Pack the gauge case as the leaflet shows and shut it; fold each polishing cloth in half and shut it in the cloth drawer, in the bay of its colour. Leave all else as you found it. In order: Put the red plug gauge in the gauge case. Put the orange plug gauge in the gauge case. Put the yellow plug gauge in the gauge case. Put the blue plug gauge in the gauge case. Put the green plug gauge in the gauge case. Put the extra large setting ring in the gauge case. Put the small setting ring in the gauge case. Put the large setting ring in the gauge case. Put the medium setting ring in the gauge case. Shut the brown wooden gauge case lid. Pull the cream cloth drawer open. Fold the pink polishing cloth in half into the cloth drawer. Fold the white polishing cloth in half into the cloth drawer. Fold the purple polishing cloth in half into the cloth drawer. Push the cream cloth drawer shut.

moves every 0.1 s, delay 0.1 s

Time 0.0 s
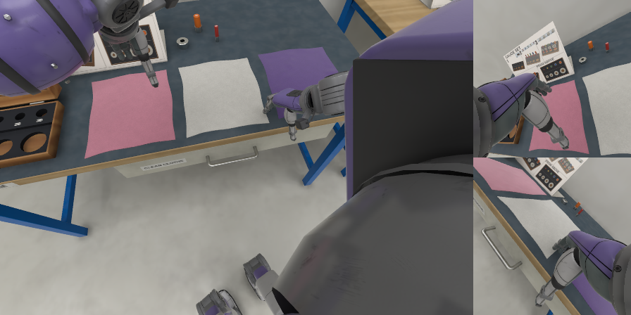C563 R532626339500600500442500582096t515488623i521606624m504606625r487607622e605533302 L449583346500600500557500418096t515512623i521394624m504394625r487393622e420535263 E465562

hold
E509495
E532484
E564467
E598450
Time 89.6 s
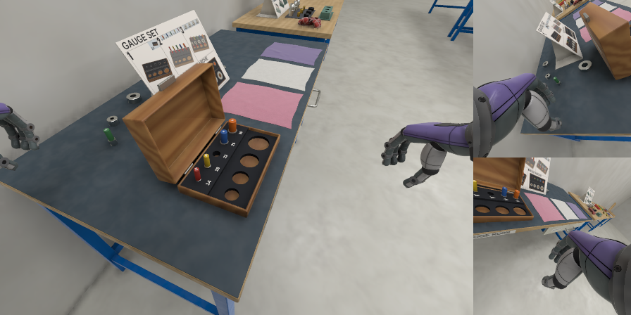C546 R582583317500600500482500598041t515519625i521575625m504574626r488575622e629535231 L399573317500600500501500400036t515479624i521428625m504427625r487427622e377529219 E500546

B503516471
B502512479
B501507488
hold
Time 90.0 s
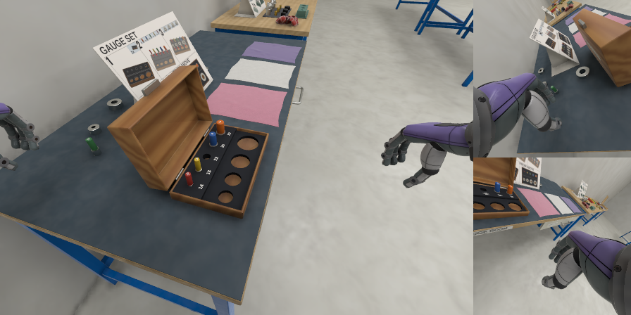C546 R582583317500600500482500598041t515519625i521575625m504574626r488575622e628535230 L399573317500600500501500400036t515479624i521428625m504427625r487427622e376529221 E500546

hold
hold
hold
hold
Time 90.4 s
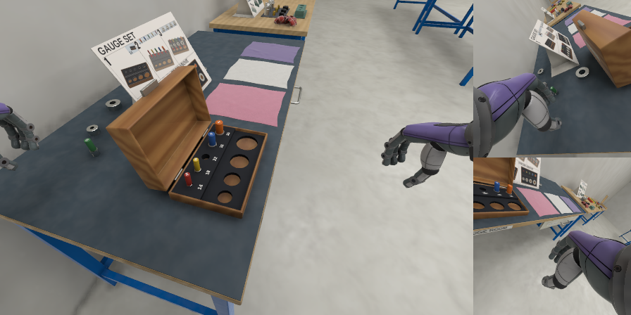C546 R582583317500600500482500598041t515519625i521575625m504574626r488575622e627536229 L399573317500600500501500400036t515479624i521428625m504427625r487427622e375529222 E500546

hold
hold
L500501504
L499503510500499500500
L497507518500498500500
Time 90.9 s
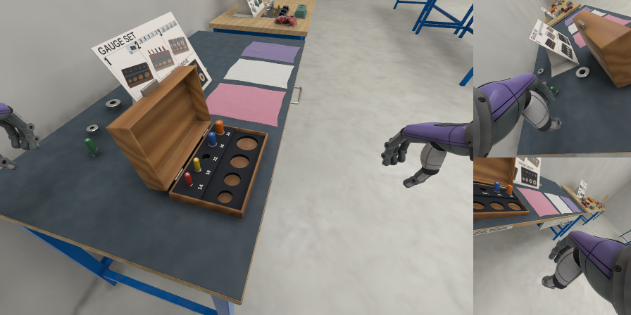C546 R582583317500600500482500598041t515519625i521575625m504574626r488575622e628536230 L399573318500600500501500400036t515479624i521428625m504427625r487427622e375529222 E500546

L496510525500498500500
L495512532500497500500
L495514538500496500500
L496515539501496501500
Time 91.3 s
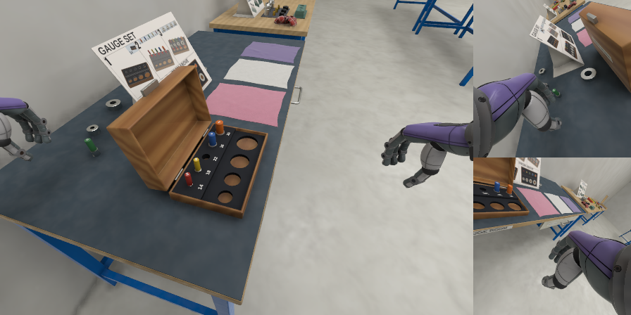C546 R582583317500600500482500598041t515519625i521575625m504574626r488575622e628536230 L397577328500600499504499400036t515479624i521428625m504427625r487427622e376534232 E500546

L496514539501497501500
L496513539501497500500
L496514540501496500500
L496516539501496501500e518510535
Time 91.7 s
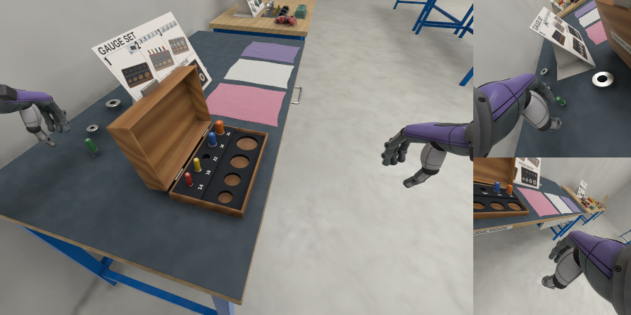C546 R582583317500600500482500598041t515519625i521575625m504574626r488575622e628536230 L395583345501600499509499400036t515479624i521428625m504427625r487427622e381541248 E500546

L497517535501496501500e518507531
L497521526
L498523516
L498520508
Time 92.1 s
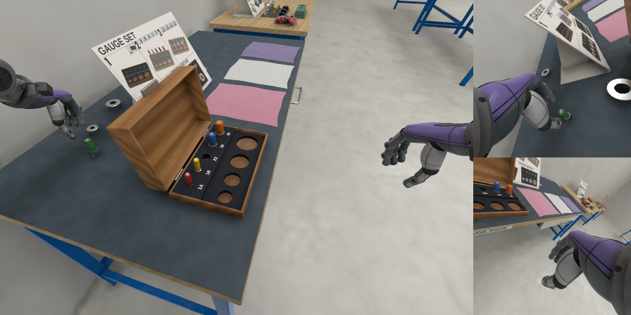C546 R582583317500600500482500598041t515519625i521575625m504574626r488575622e628536229 L394591359501600500514500401036t515479624i521428625m504427625r487427622e389545261 E500546

L499512504
hold
L500501500
L500500500
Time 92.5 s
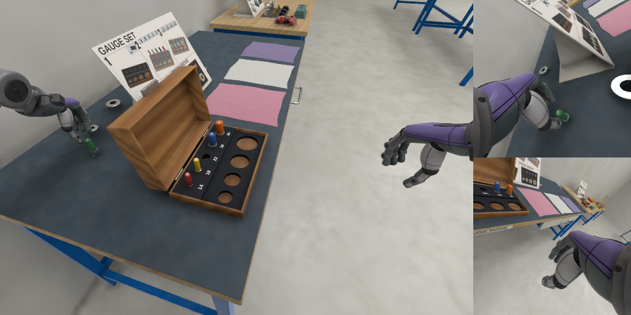C546 R582583317500600500482500598041t515519625i521575625m504574626r488575622e628536229 L393597362500600500514500401036t515479624i521428625m504427625r487427622e391547263 E500546

hold
L500502500t500498500i500502500m500502500r500502500
L500509501t500497500m501500500
L500516501t500491499i500504499m500502500
L500520501t500499500i500501500m500500501
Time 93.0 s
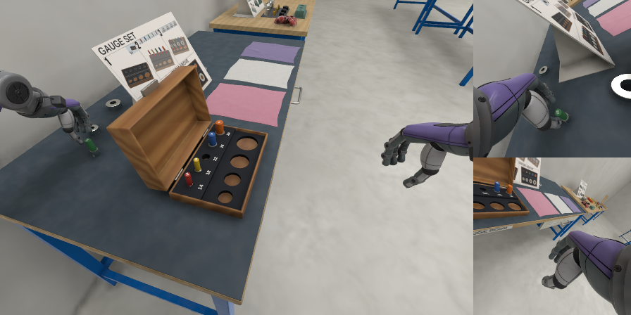C546 R582583317500600500482500598041t515519625i521575625m504574626r488575622e628536230 L393599362500600500514500401034t515478624i521429625m504428625r487429622e391548263 E500546

L500519500t500495499i500503500m500502500
L500511500t500503501i500499501
Lt500503501m500501500
L500500500i500498500
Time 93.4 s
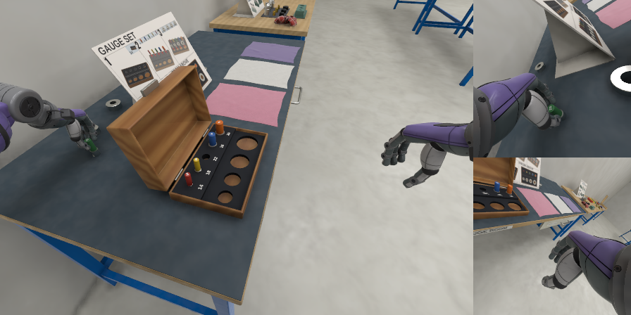C546 R582583317500600500482500598041t515519625i521575625m504574626r488575622e628536229 L393606362500600500514500401027t515473624i521432625m504430625r487429622e392551264 E500546

hold
Lt500497500i500504500m500503500r500503500
Lt500494500i500505500m500505500r500505500
Li500505500m500505500r500505500
Lt500495500i500506500m500505500r500505500
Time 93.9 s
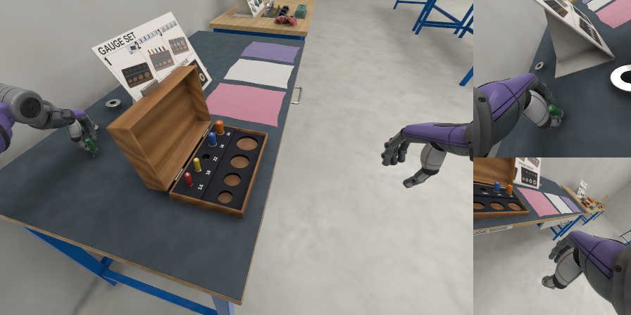C546 R582583317500600500482500598041t515519625i521575625m504574626r488575622e628536229 L393606362500600500514500401026t515474625i521433626m504432625r487432622e392551264 E500546

Lt500495500i500505500m500505500r500505500
Lt500495500i500505500m500505500r500505500
Lt500495500i500506500m500505500r500505500
Lt500500499i500501500m500505500r500505500
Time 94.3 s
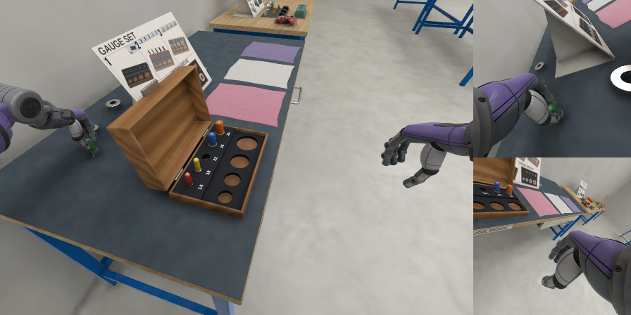C546 R582583317500600500482500598041t515519625i521575625m504574626r488575622e628536229 L393606362500600500514500401014t515468625i521439626m504439625r487438622e392551264 E500546

Lt500500499m500505500r500505500
Lm500506500r500506500
Lt500493499i500505499m500500499r500505500
Lt501487497i500508498m500500498
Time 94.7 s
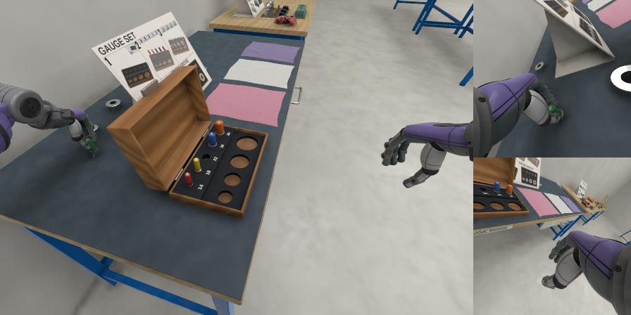C546 R582583317500600500482500598041t515519625i521575625m504574626r488575622e628536229 L393606362500600500514500401012t515469624i521440626m504444626r487445622e392551264 E500546

Lt501486496i500509497m500501498
hold
Lt501489497i499509497m500503499
hold
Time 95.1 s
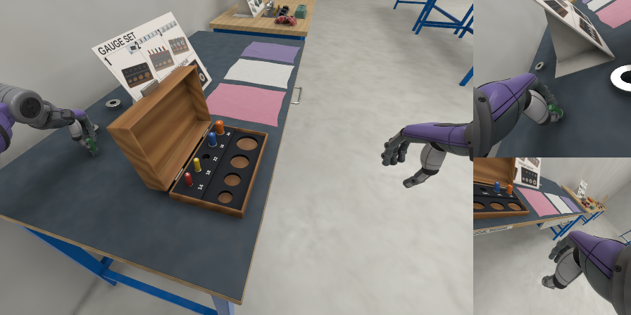C546 R582583317500600500482500598041t515519625i521575625m504574626r488575622e628536229 L393606362500600500514500401009t515466624i522440626m504443625r487448622e392551264 E500546

hold
L500496500
L500490501
L500479501
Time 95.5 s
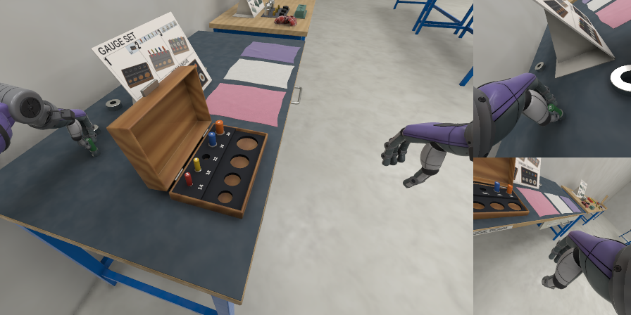C546 R582583317500600500482500598041t515519625i521575625m504574626r488575622e628536229 L393605362500600500514500401009t515466624i522440626m504443625r487448622e392550264 E500546

L502470500
L505462499t502488497i499510497
L508458499499499500500t502487496i499511497m501503499e497483501
L512457497499498500500t502485495i499512496m501504498e498483503
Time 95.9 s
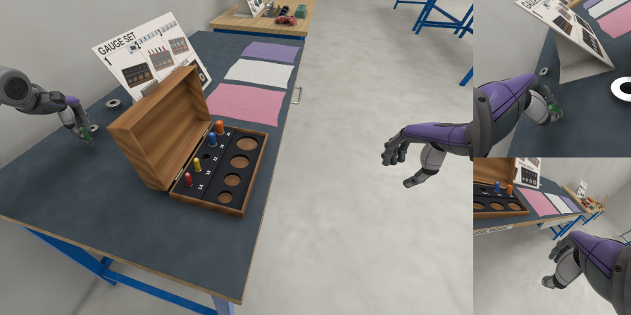C546 R582583317500600500482500598041t515519625i521575625m504574626r488575622e628536229 L394593362500600500514501401009t515466624i522440626m504443625r487448622e391547263 E500546

L516457495500497500500e498485501
L517457495500497500500t502485495e499484501
L518458495e501486503
L517460494499498500500e503487506
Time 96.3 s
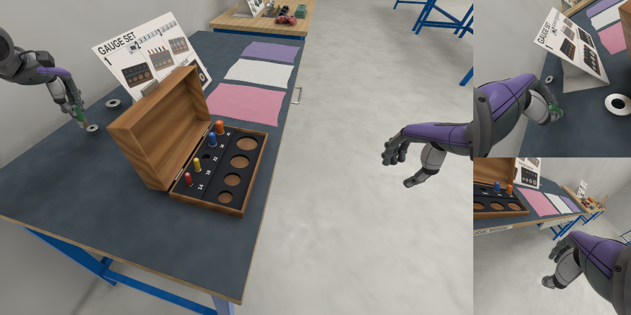C546 R582582317500600500482500598041t515519625i521575625m504574626r488575622e628536229 L400575360500600500518500402009t515466624i522441626m504443625r487448622e390539264 E500546

L517459493499497500500e504486507
L517459493500497499500e504485507
L518460494500497500500
L520463495499498500500
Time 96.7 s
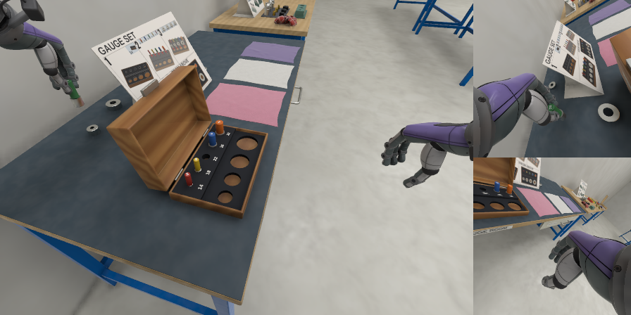C546 R582583317500600500482500598041t515519625i521575625m504574626r488575622e628536229 L408557358500600500522500402009t515466624i522441626m504443625r487448622e391533266 E500546

L523466495499497500500
L527474494500495500500
L531481494500494500500
L537487494500492500500
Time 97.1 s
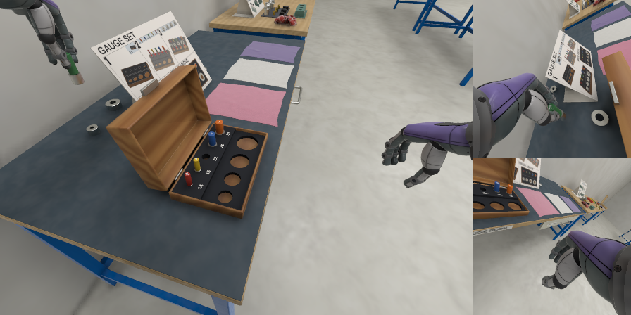C546 R582582317500600500482500598041t515519625i521575625m504574626r488575622e628535229 L417543355500600500527500404009t515466624i522441626m504443625r487448622e395528271 E500546

L542493494500491500500
L545497493500490500500e520492518
L544499493499490500500e522492518
L543500494499490500500t503485495i498513495e524493518
